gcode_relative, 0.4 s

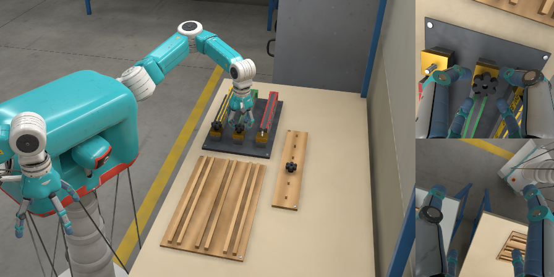R 375 -294 1145, 0 -1 -100, 0 100 -1, 126, tips 0 -73 123, 72 0 123, 0 72 123, -72 0 123. L 299 522 951, -1 0 -100, -7 -100 0, 55, tips 0 35 123, 34 0 123, 0 -33 123, -33 0 123. Base. Camera 1140 -657 1871, -53 63 -56, 77 64 0

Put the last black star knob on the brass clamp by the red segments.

T2 G91 G1 X42.9 Y-5.2 Z16.1 A0.0 B-0.5 C10.7 S58.9
T2 M100 (thumb) 0.0 -1.4 0.8
T2 M100 (index) -3.5 0.0 0.0
T2 M100 (middle) 0.0 1.0 -0.1
T2 M100 (ring) 3.1 0.0 0.0
